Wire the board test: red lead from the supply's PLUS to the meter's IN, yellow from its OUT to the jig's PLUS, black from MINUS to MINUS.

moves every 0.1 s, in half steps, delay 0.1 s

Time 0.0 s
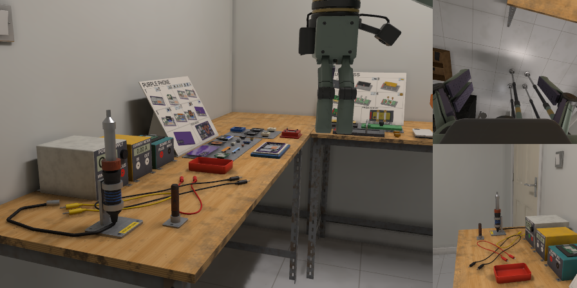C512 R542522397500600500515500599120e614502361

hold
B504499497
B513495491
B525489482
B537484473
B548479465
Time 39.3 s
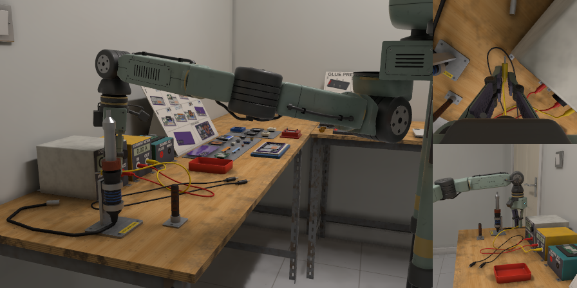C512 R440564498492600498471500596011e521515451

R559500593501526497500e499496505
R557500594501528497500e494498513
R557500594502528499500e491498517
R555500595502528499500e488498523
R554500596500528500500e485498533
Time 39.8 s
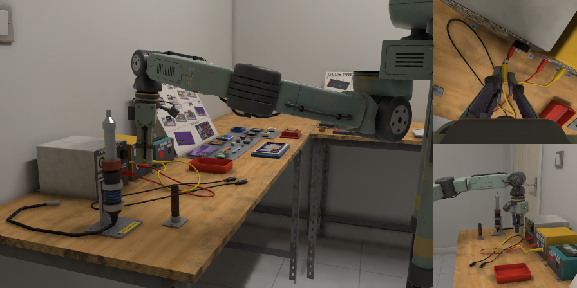C512 R456564523493600500496500600011e519514455

R553500594500528500500e482498539
R554500596502528499500e483498541
R552500597502528499500e481498549
R549500597500528500500e479500557
R544502595500524500500e481500558
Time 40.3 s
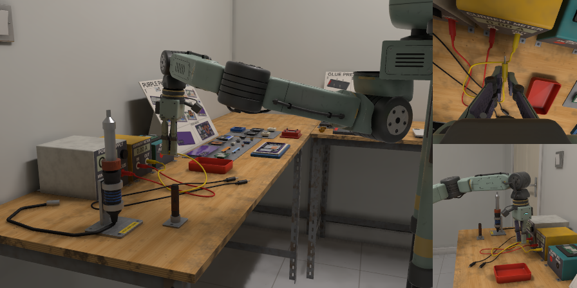C512 R469564548493600501522500598011e514513467

R541506595502522499500e482502563
R528516581502516499500
R513528567500510500500
R494536541
R486536523
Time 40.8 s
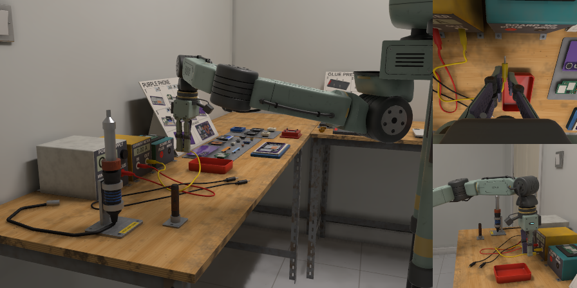C512 R475569567493600502534501594011e510516481

R486524508
R493514504
hold
hold
R499500498
hold
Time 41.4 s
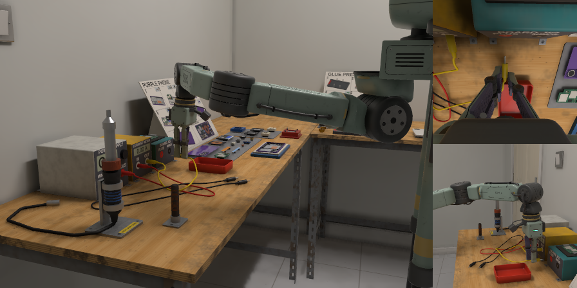C512 R473573568493600502533500594011e510518483

hold
hold
R495500503
R489500505
R477500509
R465500512e498496527
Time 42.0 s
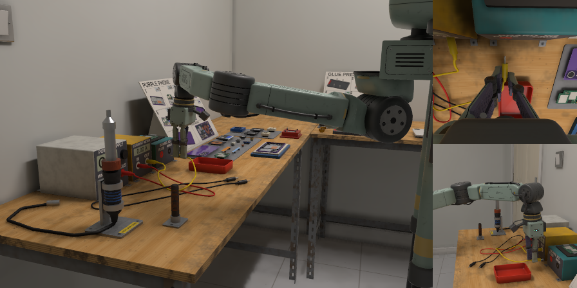C512 R472573569493600502534500594011e509518485

R462502514
R468500512500500500500
R479500508
R488500503
R494500501
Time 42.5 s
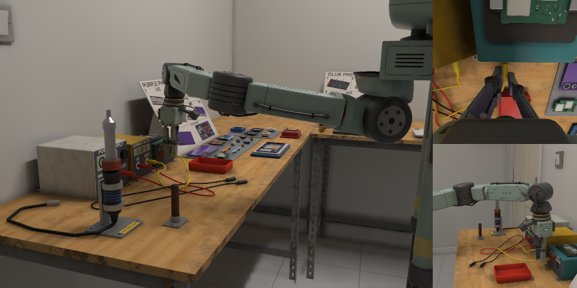C512 R464573572494600502534500594011e509519490

hold
hold
R492500502
R484500505
R478500506
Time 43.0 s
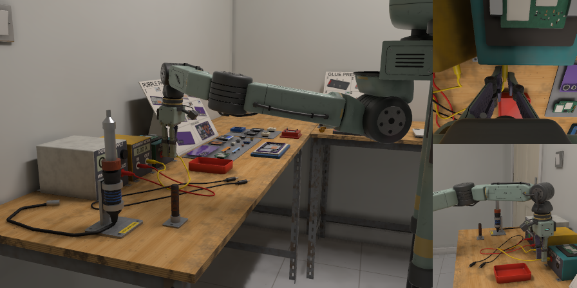C512 R463573572495600501534500594010e509519492

R475500508
R476502507
hold
hold
hold
R493502500
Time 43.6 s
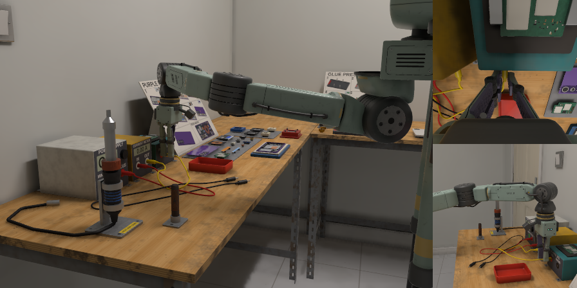C512 R462573573496600501534501594011e509519494

R501500497
R502500496
hold
hold
R501500497500500500515
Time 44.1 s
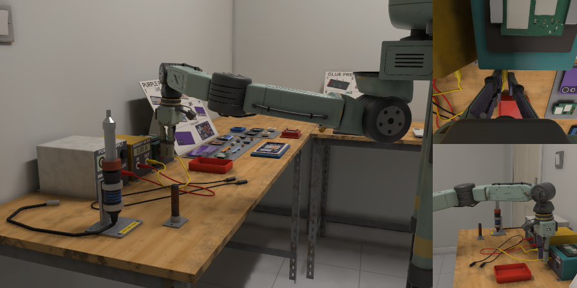C512 R462573573494600502534500594011e509519492

hold
hold
hold
hold
hold
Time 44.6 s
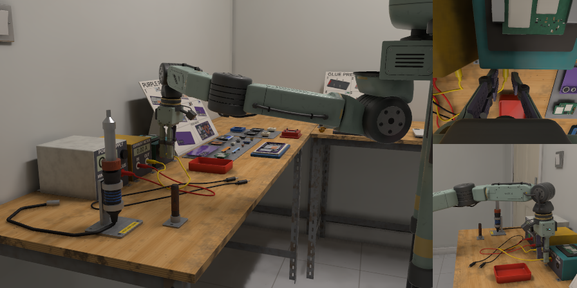C512 R462573572494600502534500594026e509519491

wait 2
R504494500
R508486498
R516470492e504476488
R527458486500502500514
R543454474500514500500
R553464463500530500500
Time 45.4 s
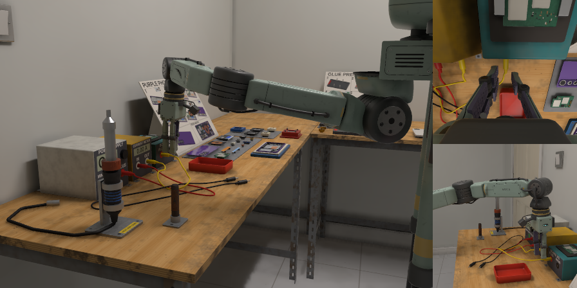C512 R467566570493600502535500594027e510514486

R559480455500556500500
R562492448499578498500e514502423
R563498446499594498500e515510425
R564498443499602498500e517518427
R563502446499602498500e516528434
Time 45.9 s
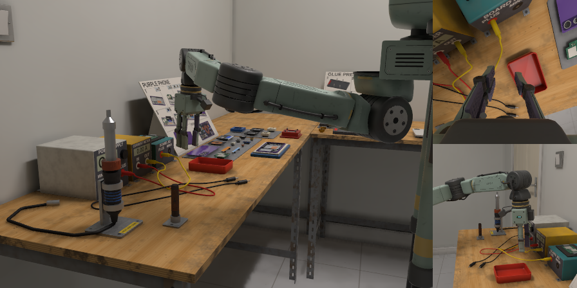C512 R482562557495600506583501556040e514516467

R563502446499604498500e518528437
R563500446499604498500e520526444
R563500446499602498500e520526448
R562504444499604498500e524514448
R558508449499600498500e527500451
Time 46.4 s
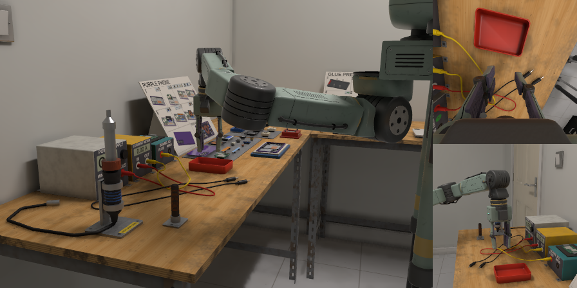C512 R499562543501600507594501467040e519522452

R549520457499588498500e521512461
R537532468499570498500e514524473
R520540483499546498500e504532488
R509538492499524498500e501524495
R503526498499508498500e499518498
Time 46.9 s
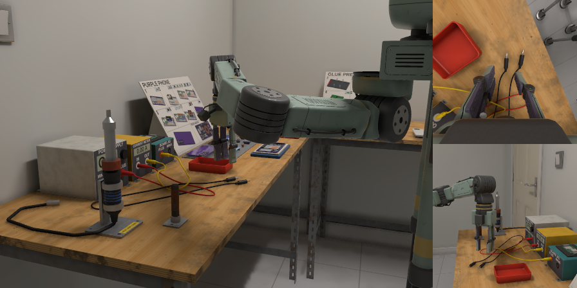C512 R508569534505600504557501418040e523527445

R500516500e500506500
Re500500500
hold
hold
hold
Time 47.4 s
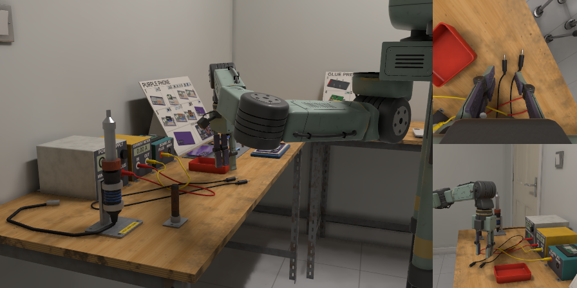C512 R508572534506600504556500417040e523528445

hold
R500508500500500500482
R501518502
R501534502
R501546502
R501542502
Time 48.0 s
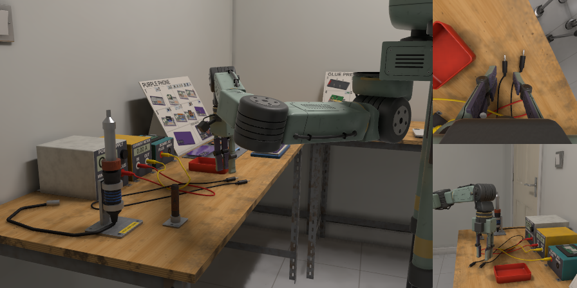C512 R509577535506600504556500417025e523532445

R500526500
R500510500
hold
R500500500
R500500500500500500478
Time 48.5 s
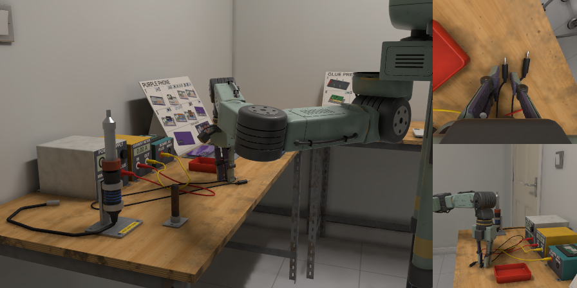C512 R509582535506600504556500417022e523534445

hold
hold
hold
hold
hold
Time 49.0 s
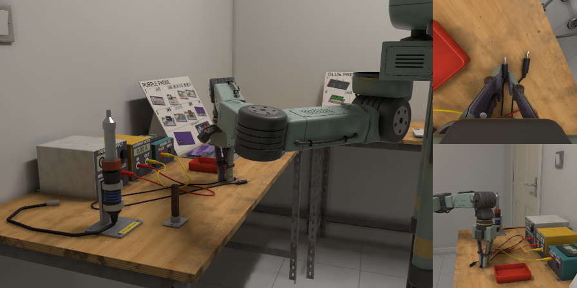C512 R509582535506600504556500417011e523534445

hold
hold
hold
hold
R500490500
R500476500
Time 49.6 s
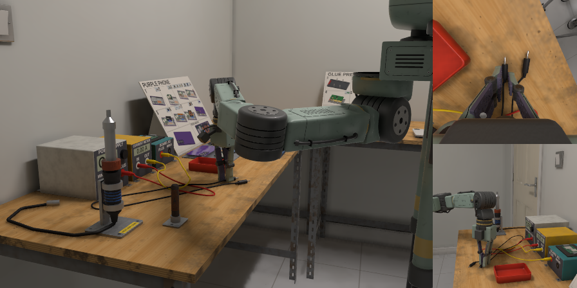C512 R509582535506600504556500417011e523533445

R496450498
R488428491500496500500e503456498
R470426478500484500500
R449440463500466500500e522444478
R431468448500442500500e531444467
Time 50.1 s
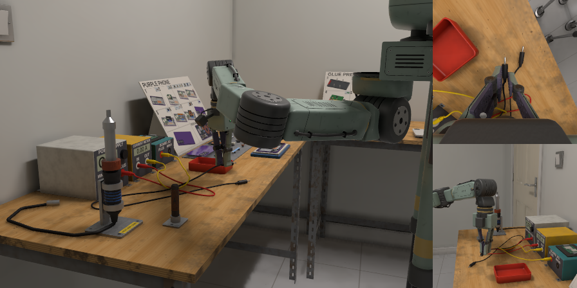C512 R504567532506600505562500421011e525523443

R419488439500418500500e533456466
R413498433500404500500e529476471
R411500435500398500500e523484477
R415500437498398501500e517484485
R414500435498398501500e514482489
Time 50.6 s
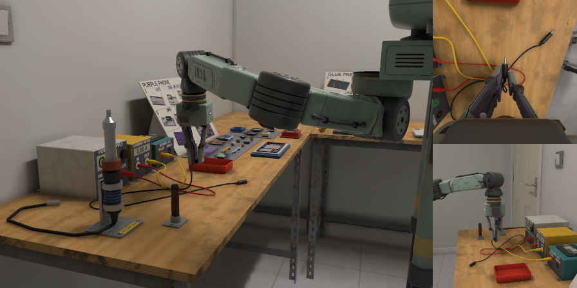C512 R483564516502600508599499488011e531516436

R413500433498396501500e508482498
R414500435499396503500e500484504
R413502438499398503500e494496509
R414506440498402501500e486502515
R422518452498418501500
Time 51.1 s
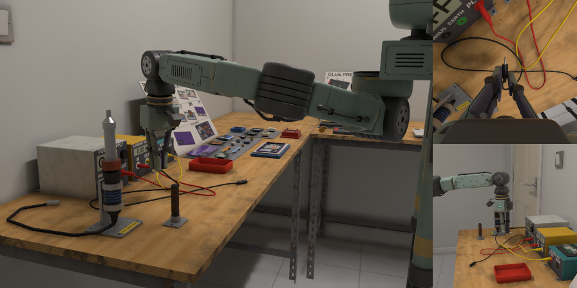C512 R460564499495600505568499573011e531514438

R433528470498440501500
R452536487499464503500
R469536500499484503500
R483526506
R490514506
